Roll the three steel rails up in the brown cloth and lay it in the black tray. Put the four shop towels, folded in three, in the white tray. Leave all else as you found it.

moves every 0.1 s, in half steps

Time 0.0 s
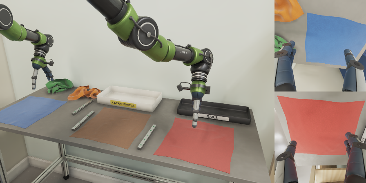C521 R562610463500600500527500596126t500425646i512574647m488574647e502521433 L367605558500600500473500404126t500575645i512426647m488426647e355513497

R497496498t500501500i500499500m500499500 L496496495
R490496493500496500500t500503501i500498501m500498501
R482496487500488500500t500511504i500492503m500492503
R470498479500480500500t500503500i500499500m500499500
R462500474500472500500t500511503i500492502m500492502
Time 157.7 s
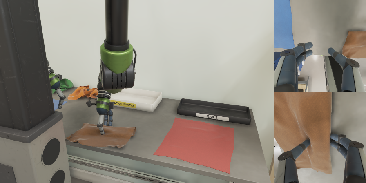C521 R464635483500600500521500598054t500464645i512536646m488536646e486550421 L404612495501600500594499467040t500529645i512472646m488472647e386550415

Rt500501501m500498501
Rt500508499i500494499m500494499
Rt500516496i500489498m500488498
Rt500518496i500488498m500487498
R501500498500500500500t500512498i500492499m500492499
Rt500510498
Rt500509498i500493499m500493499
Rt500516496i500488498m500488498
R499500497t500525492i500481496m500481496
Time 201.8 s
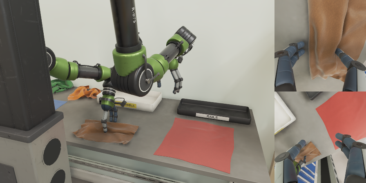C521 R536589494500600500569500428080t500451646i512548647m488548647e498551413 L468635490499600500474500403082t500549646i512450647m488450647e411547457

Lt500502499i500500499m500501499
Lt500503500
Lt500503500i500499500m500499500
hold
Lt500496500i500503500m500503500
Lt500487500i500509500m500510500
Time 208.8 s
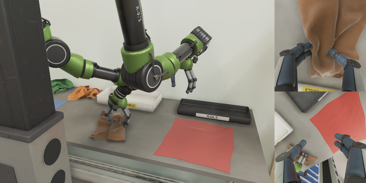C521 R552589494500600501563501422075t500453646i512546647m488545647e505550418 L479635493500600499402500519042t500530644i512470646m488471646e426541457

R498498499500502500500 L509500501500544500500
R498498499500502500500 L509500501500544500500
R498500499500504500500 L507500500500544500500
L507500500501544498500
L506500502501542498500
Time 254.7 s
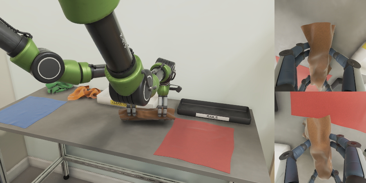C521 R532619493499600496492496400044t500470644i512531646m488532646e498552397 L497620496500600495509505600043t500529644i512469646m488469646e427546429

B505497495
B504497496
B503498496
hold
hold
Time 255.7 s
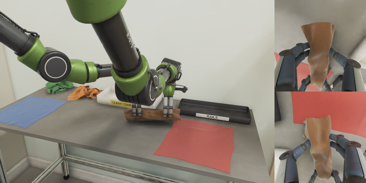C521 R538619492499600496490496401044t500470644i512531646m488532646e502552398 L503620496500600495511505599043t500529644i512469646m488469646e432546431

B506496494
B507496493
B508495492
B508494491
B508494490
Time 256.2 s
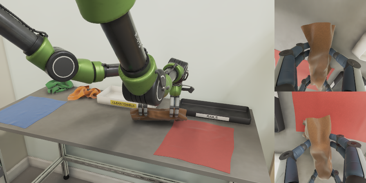C521 R544619492499600496487496401044t500470644i512531646m488532646e507552398 L510619496500600495513505599043t500529644i512469646m488469646e438546433

B509494490
B509494491
B509494491
B509494491
B509494491
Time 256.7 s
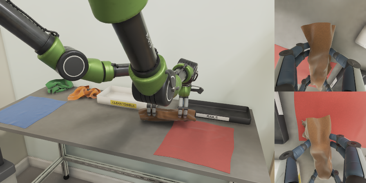C521 R555619490499600496484496401044t500470644i512531646m488532646e514552397 L521620496499600495517505598043t500529644i512469646m488469646e446546435

B508494491
B507495492
B506496493
B505496494
B505496495
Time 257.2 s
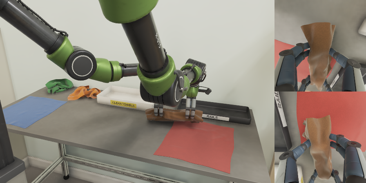C521 R562620488499600496481496402044t500470644i512531646m488532646e519553397 L528620495499600495520505598043t500529644i512469646m488469646e452546436

B504497496
hold
B501500498
hold
B501499499
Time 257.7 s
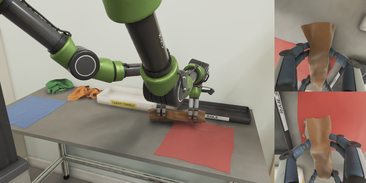C521 R565619488499600496480496402044t500470644i512531646m488532646e520552397 L531620495499600495521505598043t500529644i512469646m488469646e454546437

B502498498
B504497497
B505497495
B505496494
B506496493
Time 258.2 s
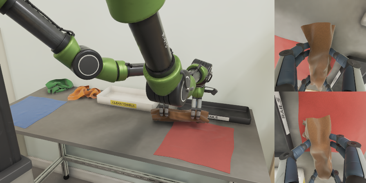C521 R569620487499600496479496402044t500470644i512531646m488532646e523552397 L535620494499600495522505597043t500529644i512469646m488469646e457546437

B507495493
B508495492
B508494491
B509494490
B509494490
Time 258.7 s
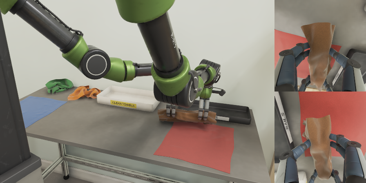C521 R577619485499600496476496403044t500470644i512531646m488532646e529552396 L544620493499600495525505597043t500529644i512469646m488469646e464546439

B509494491
B509494491
B509494491
B508494491
B507495492
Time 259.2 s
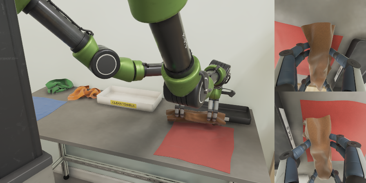C521 R587619482499600496472496404044t500470644i512531646m488532646e535552395 L553620492499600495528505596043t500529644i512469646m488469646e472546440

B507495492
B506496493
B505496494
B504497496
B504498497
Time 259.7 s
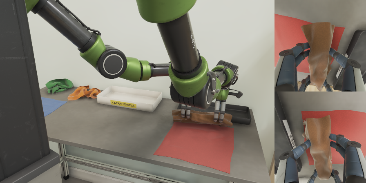C521 R593620480498600496470496405044t500470644i512531646m488532646e539552394 L560620490499600496530505595043t500529644i512469646m488469646e477546441

B502499498
hold
B501499498
B503498497
B506496494
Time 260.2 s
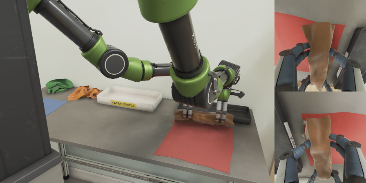C521 R595619479499600496469496405044t500470644i512531646m488532646e540553394 L562619490499600496531505595043t500529644i512469646m488469646e479546441

B507495493
B508495492
B507495493
B505496494
hold
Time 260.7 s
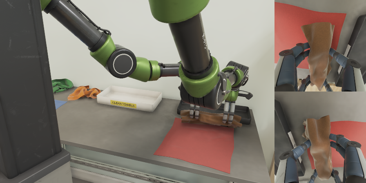C521 R602620477498600496467495406044t500470644i512530646m488532646e545552393 L570620489498600496533505594043t500529644i512469646m488469646e485546441

hold
hold
hold
hold
hold
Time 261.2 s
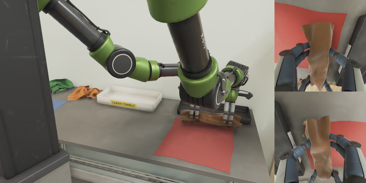C521 R602619477498600496467496406044t500470644i512530646m488532646e545552393 L569619488499600496534505594043t500529644i512469646m488469646e485546441

hold
hold
hold
hold
hold
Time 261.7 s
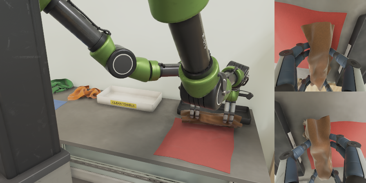C521 R602619477498600496467496406044t500470644i512530646m488532646e545552393 L569619488499600496534505594043t500529644i512469646m488469646e485546441

hold
hold
hold
R497494498
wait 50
R497500498 L497500498
R497510498e504510505 L497510498e505510503
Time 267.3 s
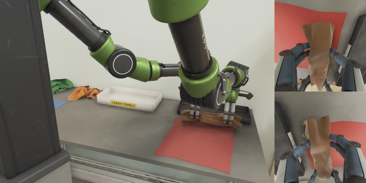C521 R602620477498600496467496406044t500470644i512530646m488532646e545553393 L569620488499600496534505594043t500529644i512469646m488469646e485546441

R497522498e504522505 L496522499e505524503
R496524499e504528505 L496524499e503530502
R497516501 L496516499
hold
hold
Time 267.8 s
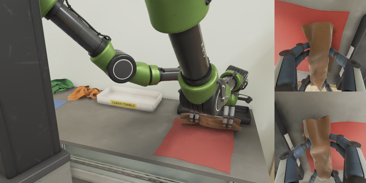C521 R602624477498600496467496406044t500470644i512530646m488532646e545557393 L569624488499600496534505594043t500529644i512469646m488469646e485550441

hold
R497494498
hold
hold
hold
B501500500
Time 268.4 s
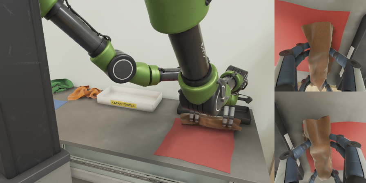C521 R602624477498600496467496406044t500470644i512530646m488532646e545557393 L569624488499600496534505594043t500529644i512469646m488469646e485550441

B503501500
B505502500
B506502500
B507502500
B508503500
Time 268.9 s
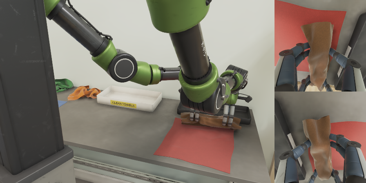C521 R603624480498600496467496406044t500470644i512530646m488532646e546557395 L570624491499600496534505594043t500529644i512469646m488469646e486550444

B509504500
B509503500
B510503500
B510503500
B510504500
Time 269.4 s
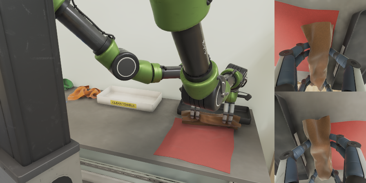C521 R605624484498600496467496406044t500470644i512530646m488532646e548557400 L572624496499600496534505594043t500529644i512469646m488469646e488550449

B509504500
B509503500
B508502500
B506502500
B505502500
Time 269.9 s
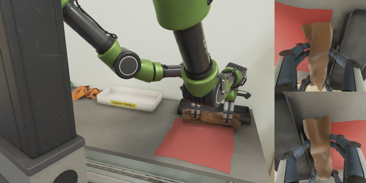C521 R606624489498600496467496406044t500470644i512530646m488532646e549557404 L573624500499600496534505594043t500529644i512469646m488469646e489550453

B503501500
B502501500
hold
B502501500
B503501500
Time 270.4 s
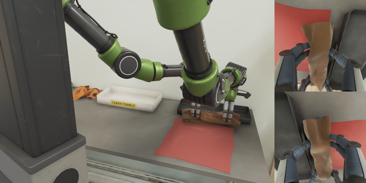C521 R606624490498600496467496406044t500470644i512530646m488532646e550557406 L573624501499600496534505594043t500529644i512469646m488469646e489550454

B505501500
B506502500
B507503500
B508503500
B509503500
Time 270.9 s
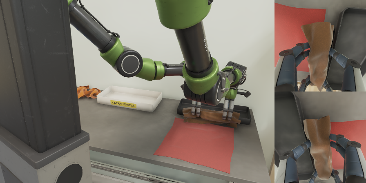C521 R608624493498600496467496406044t500470644i512530646m488532646e551557409 L575624505499600496534505594043t500529644i512469646m488469646e491550457

B510503500
B510504500
B510504500
B510503500
B509503500
